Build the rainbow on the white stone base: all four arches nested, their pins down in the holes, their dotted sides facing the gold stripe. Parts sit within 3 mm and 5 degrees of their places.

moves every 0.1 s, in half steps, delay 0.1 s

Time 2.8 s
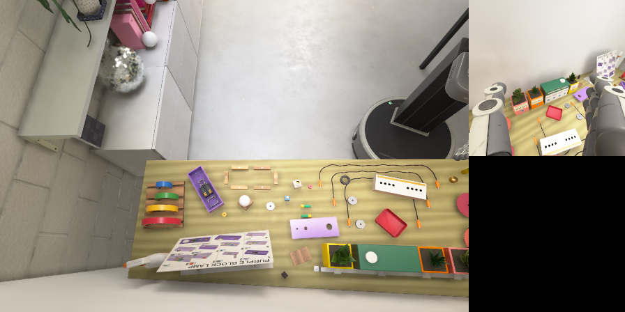C569 R673702309453529417413500549152t500408676i530590678m500590678r470590678e804689366

hold
B500500498
B500500491
B500500482
B500500473
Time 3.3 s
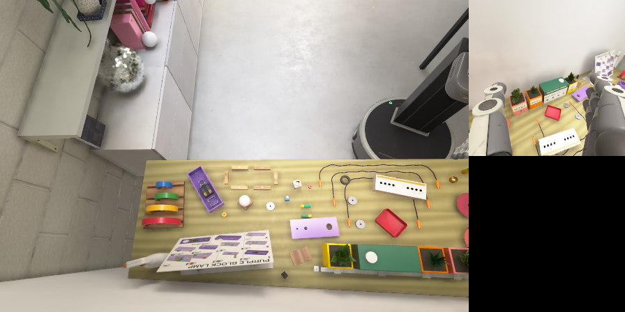C569 R671702311451529418414500551152t500408676i530590678m500590678r470590678e803689366

R498500501 B500500465
B500500457
R498500501 B500500450
B500500444
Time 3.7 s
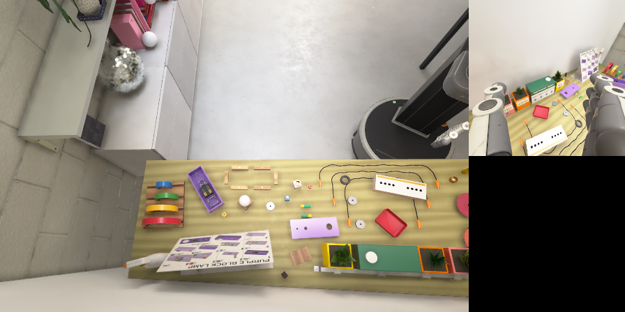C569 R656702320442529424420500560152t500408676i530590678m500590678r470590678e795689360

R499500502 B500500438
B500500433
B500500429
R498500501 B500500425
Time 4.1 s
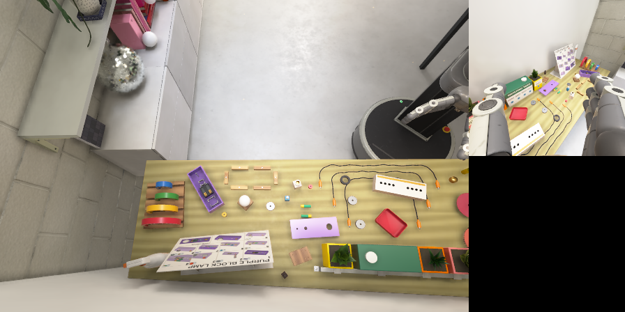C569 R634702340428529437434500575152t500408676i530590678m500590678r470590678e779689352

B500500422
B500500421
B500500421
B500500421
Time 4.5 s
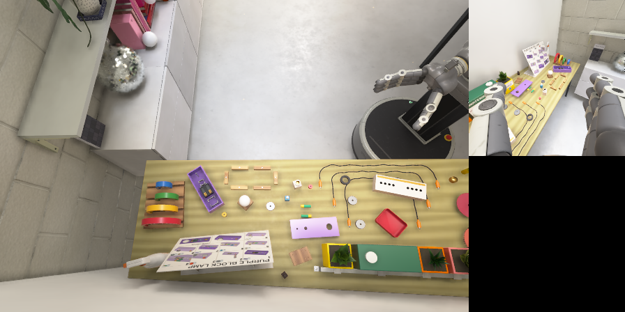C569 R614702370415529456454500589152t500408676i530590678m500590678r470590678e757689346

B500500422
B500500425
B500500428
B500500432
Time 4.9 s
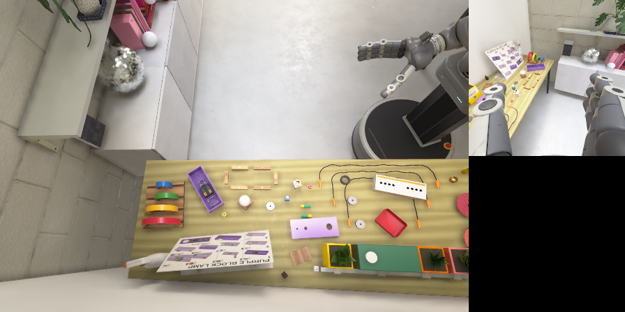C569 R601702403407529477476500597152t500408676i530590678m500590678r470590678e735689346

B500500437
B500500444
B500500450
B500500457
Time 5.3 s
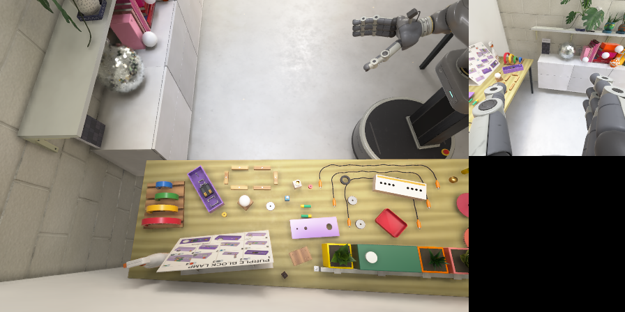C569 R597702431404529495495500600152t500408676i530590678m500590678r470590678e716689350

B500500464
R501500498 B500500473
B500500481
B500500490
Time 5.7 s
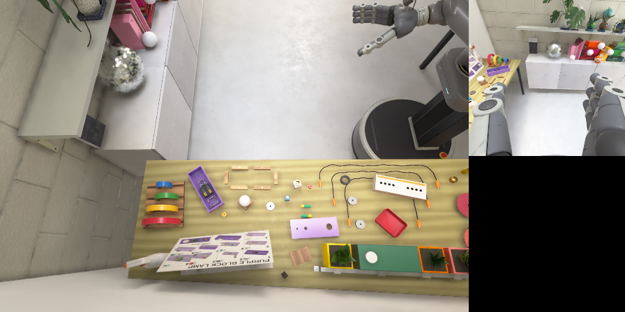C569 R597702446404529505505500600152t500408676i530590678m500590678r470590678e707689354

R499498498 B501500497
B504500500
B510500501
R498502501 B516500501
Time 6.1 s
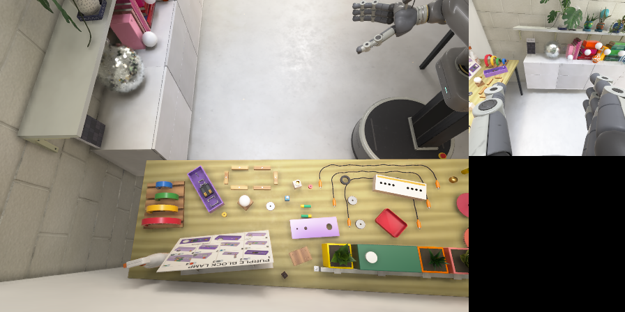C569 R596702448404529506506500600152t500408676i530590678m500590678r470590678e705689354

B521500500
B525500500
B530500500
B536500500
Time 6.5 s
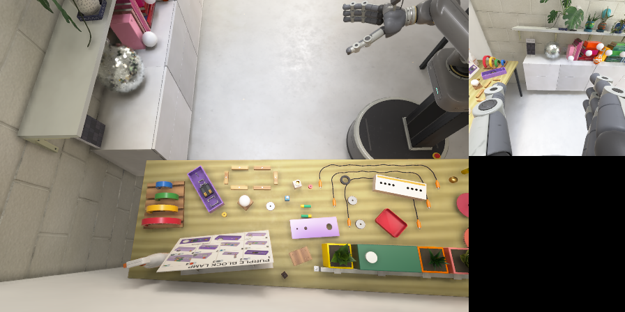C569 R586702448404529506506500600152t500408676i530590678m500590678r470590678e696689354

B541500500
B545500500
B548500499
B552500499
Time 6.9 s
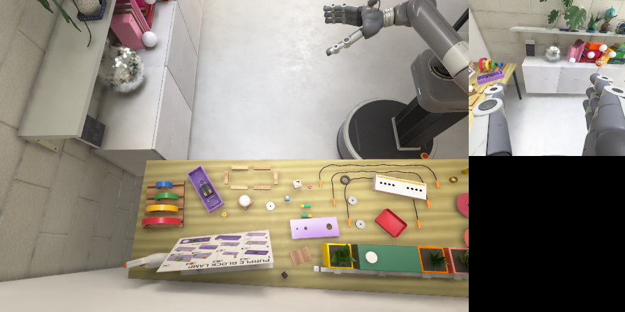C569 R567702448405529506506500600152t500408676i530590678m500590678r470590678e678689355

B556500499
B560500500
B562500500
B564500500
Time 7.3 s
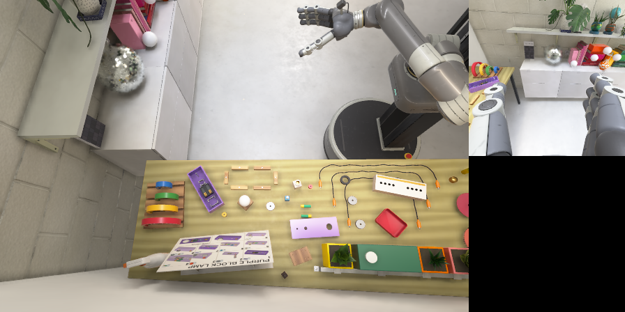C569 R541702449405529506507500600152t500408676i530590678m500590678r470590678e653689355

B567500499
B569500499
B570500499
B571500500
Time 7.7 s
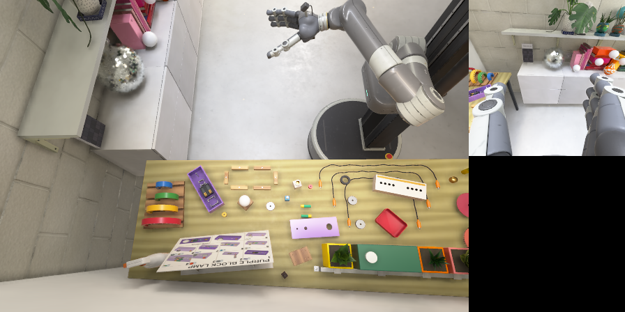C569 R511702450405529507507500600152t500408676i530590678m500590678r470590678e623689356

B572500500
B572500500
B572500499
B571500499
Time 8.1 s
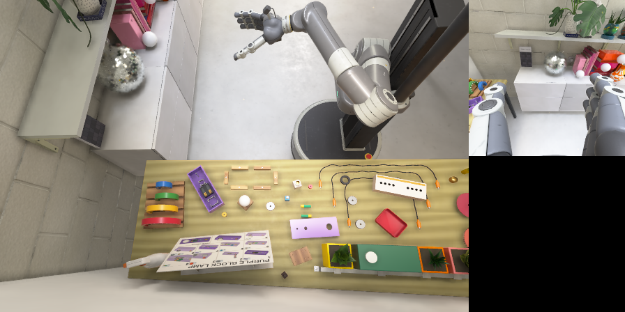C569 R479702451405529507507500600152t500408676i530590678m500590678r470590678e591689357

B570500499
B569500500
B568500500
B565500500
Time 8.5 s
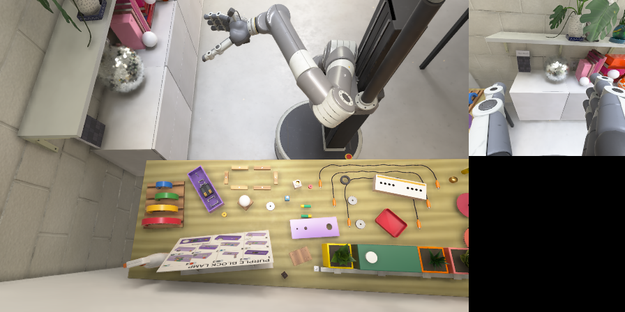C569 R447702452405529507507500600152t500408676i530590678m500590678r470590678e559689358

B562500499
B559500499
B556500500
B552500500
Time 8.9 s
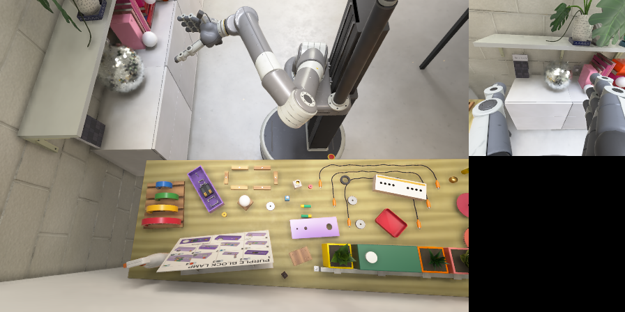C569 R420702453405529507507500600152t500408676i530590678m500590678r470590678e530689358

B549500500
B545500499
B540500499
B535500500
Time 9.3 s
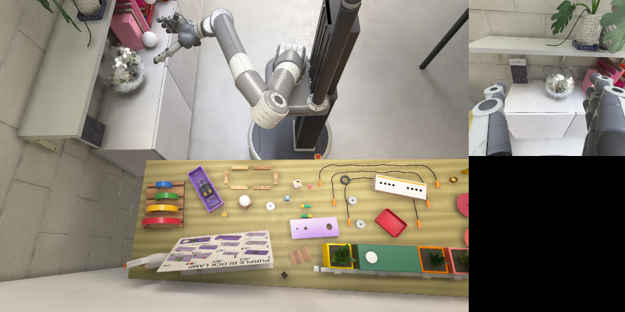C569 R398702453405529507507500600152t500408676i530590678m500590678r470590678e508689359

B531500500
B526500500
B521500500
B515500500
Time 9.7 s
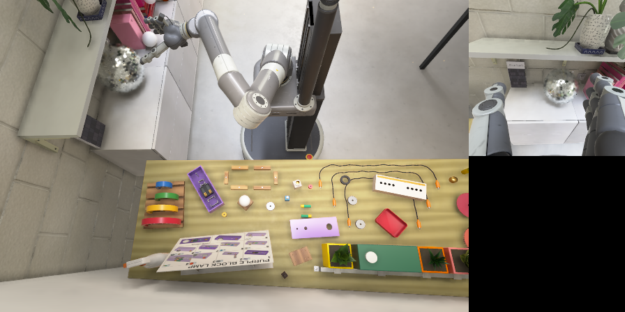C569 R385702454405529507507500600152t500408676i530590678m500590678r470590678e494689360

B510500500
hold
B501500502
B500500506
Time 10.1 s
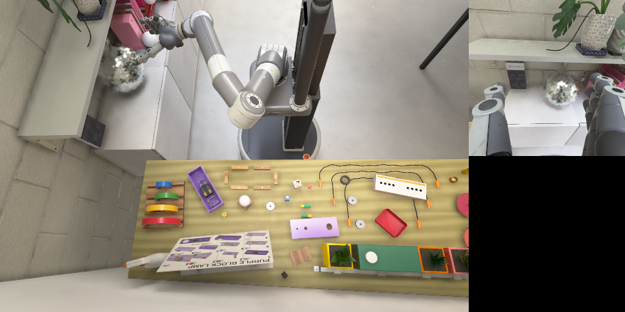C569 R382702454405529507507500600152t500408676i530590678m500590678r470590678e489689360

B500500512
B500500518
B500500523
B500500528
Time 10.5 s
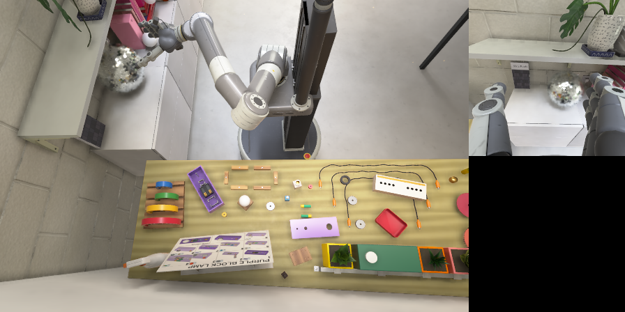C569 R381702448404529503503500600152t500408676i530590678m500590678r470590678e492689358

B500500533
B500500538
R499500498 B500500542
B500500547
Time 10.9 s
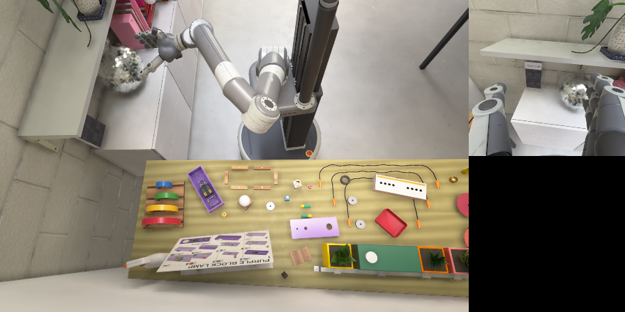C569 R382702432405529493492500600152t500408676i530590678m500590678r470590678e501689355

B500500552
B500500556
R502500499 B500500560
B500500563
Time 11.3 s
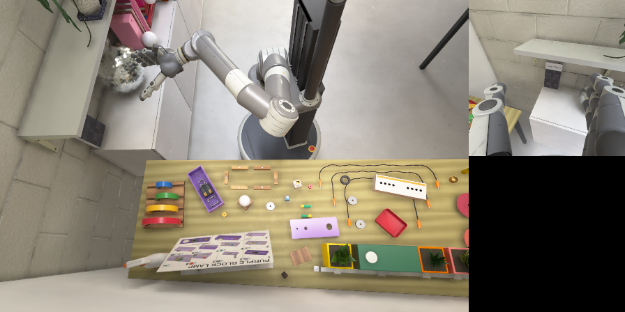C569 R386702407407529477476500597152t500408676i530590678m500590678r470590678e515690351

B500500567
B500500570
B500500573
B500500575
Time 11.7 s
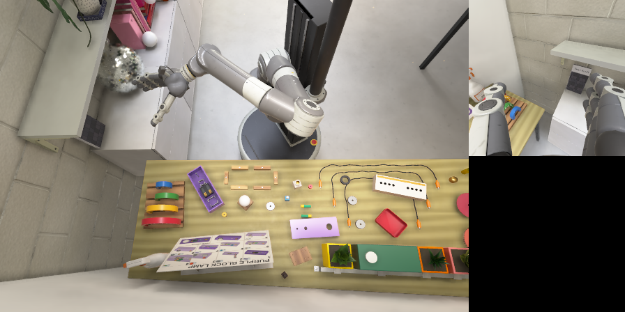C569 R397702377414529458456500590152t500408676i530590678m500590678r470590678e535690350

B500500577
B500500579
B500500581
B500500583
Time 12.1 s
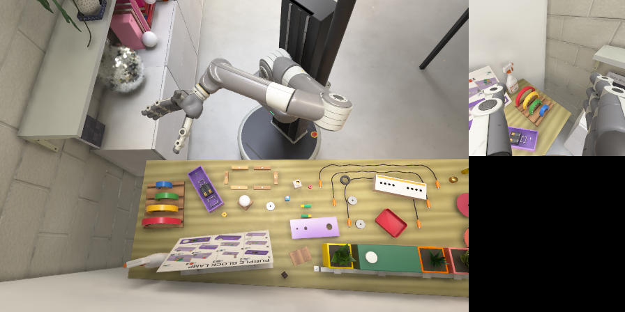C569 R417702347427529438436500576152t500408676i530590678m500590678r470590678e557690354

B500500583
R500498500 B500500583
B500500584
B500500584
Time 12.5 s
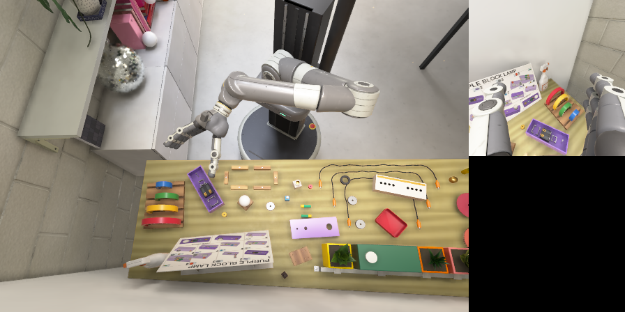C569 R446702321445529422418500557152t500408676i530590678m500590678r470590678e579690365

B500500583
B500500582
B500500581
B500500579
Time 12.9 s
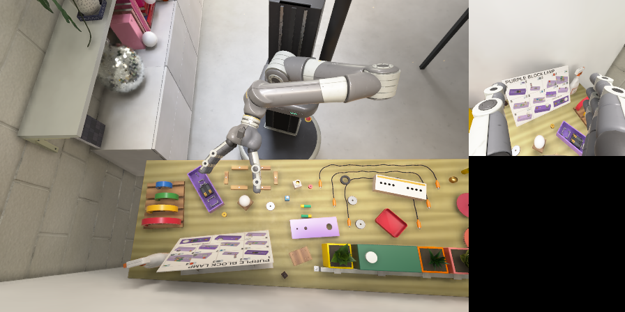C569 R480702304467529410406500534152t500408676i530590678m500590678r470590678e598690380

B500500577
B500500574
B500500572
B500500569
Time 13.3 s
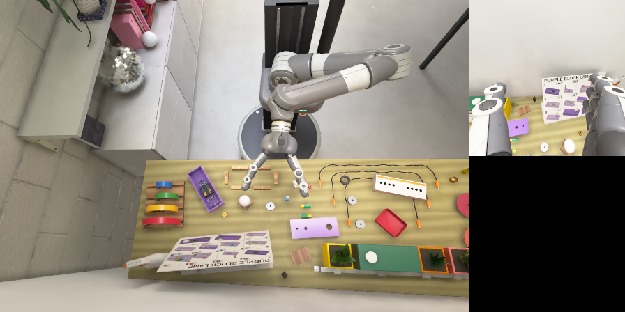C569 R514702296489529405401500511152t500408676i530590678m500590678r470590678e611690398

B500500565
B500500562
B500500558
B500500554
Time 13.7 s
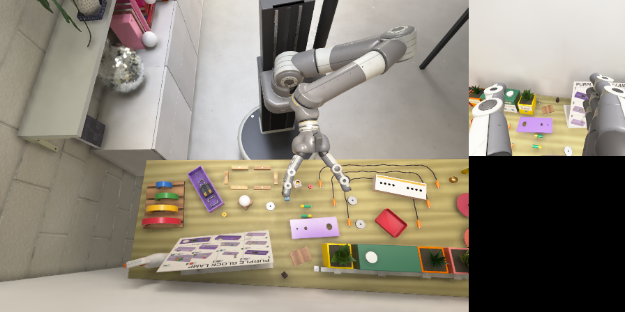C569 R544702296509529405400500491152t500408676i530590678m500590678r470590678e619690416

R498500501 B500500550
B500500546
B500500541
B500500535
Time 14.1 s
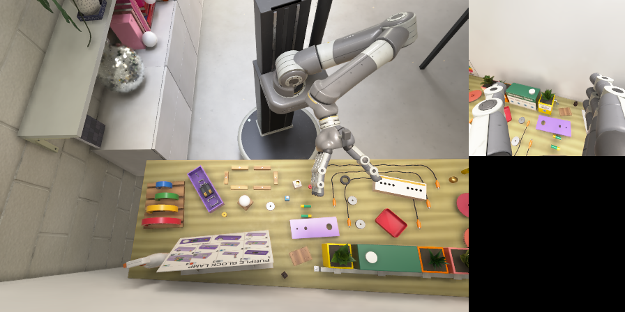C569 R566702300523529407403500476152t500408676i530590678m500590678r470590678e622690430

B500500530
R498500499 B500500526
B500500521
B500500515
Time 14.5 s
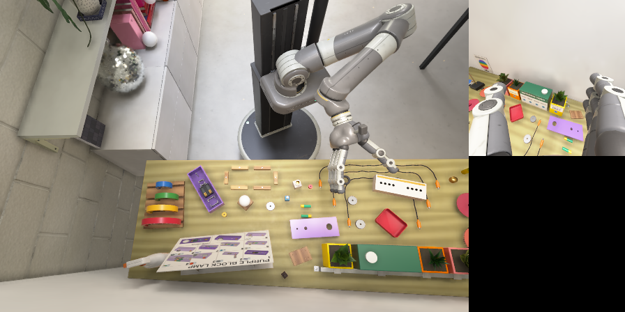C569 R579702304531529410406500467152t500408676i530590678m500590678r470590678e623690439

B500500509
B500500504
hold
hold
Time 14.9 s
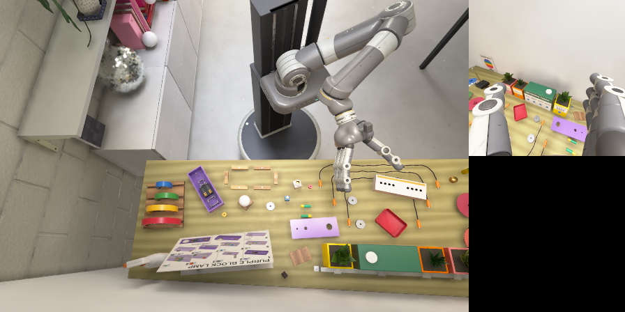C569 R582702305534529410406500465152t500408676i530590678m500590678r470590678e623690442

R492500500506502500500t500502500i500498500m500498500r500498500
R482502501514504498500t500511500i500489500m500489500r500489500
R461504503528510496500t500512500i500488500m500488500r500488500
R439506505542518494500t500510499i500489499m500489499r500489499
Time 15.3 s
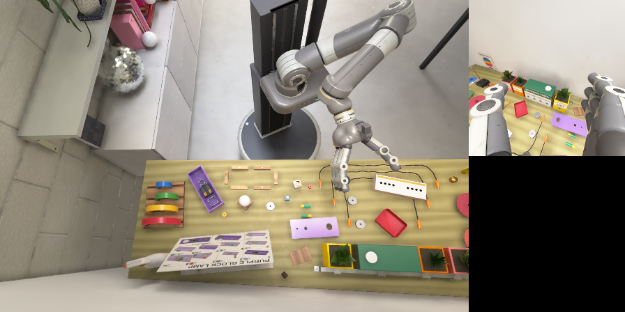C569 R580702306532536412406504467146t500414677i530583679m500583679r470583679e622687442

R419508507550526492500t500508499i500490499m500490499r500490499
R404510507551532489500t500507500i500489500m500489500r500489500
R398512509544538487500t500507500i500488500m500488500r500488500
R396514509538540487500t500507500i500488500m500488500r500488500
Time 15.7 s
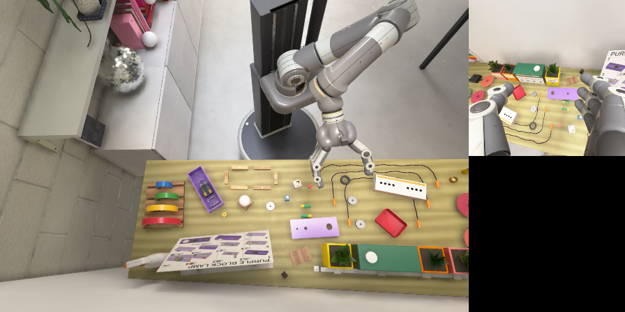C569 R560705308518564425402519492123t500424676i530570678m500570678r470570678e615675432

R396516509532542487500t500507500i500488500m500488500r500488500
R395516510525546486500t500508499i500495500m500495500r500495500
R393516510519548486500t500509499i500495500m500495500r500495500
R393518510515548487500t500510499i500496500m500496500r500496500
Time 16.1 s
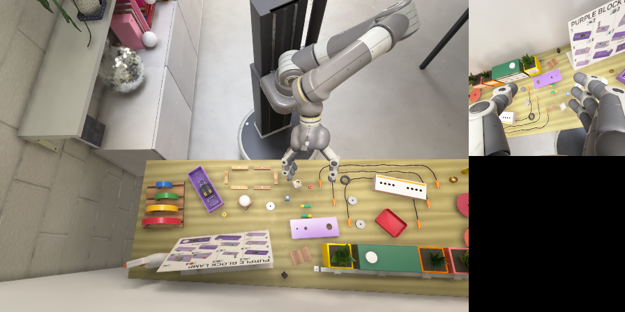C569 R536709310504578438409528530103t500432676i530559678m500559678r470559678e609668419

R393518510511548487500t500510500
R393518510507548488500t500506501i500495500m500495500r500495500e476498432
R391518511503548489500t500501500i500499500m500499500r500499500
R393520510499550488500t500502500
